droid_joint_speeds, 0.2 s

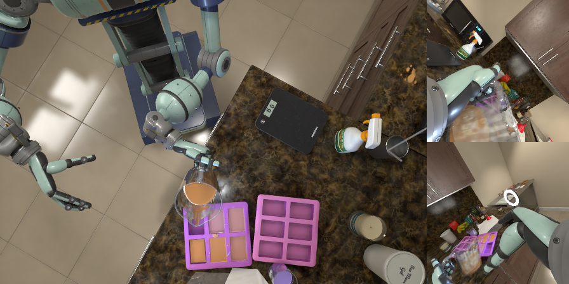R joints 28 48 -8 128 -123 63 -99, 547 -198 1198, 29 82 -49, 95 -31 4, 96, tips 15 -12 123, 21 106 124, 4 106 125, -13 107 122. L joints 32 1 -48 98 118 91 -30, 629 77 1109, 100 -4 -7, -4 -100 -2, 0, tips 54 -100 78, 22 -40 60, 5 -44 52, -13 -43 52. Torso joints 486. Camera 608 105 1921, -10 3 -99, 27 96 1

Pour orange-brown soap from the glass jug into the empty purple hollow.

[0.00, 0.00, 0.00, 0.00, 0.00, 0.00, 0.00, 0.00, 0.000, 0.000, 0.000, 0.000, 0.000, 0.000, 0.000, 0.000, 0.000, 0.000, 0.000, 0.000, 0.16, -0.17, 0.04, -0.10, 0.25, 0.14, -0.57, 1.00, 0.000, 0.000, 0.000, 0.000, 0.000, 0.000, 0.000, 0.000, 0.000, 0.000, 0.000, 0.000, 0.000]
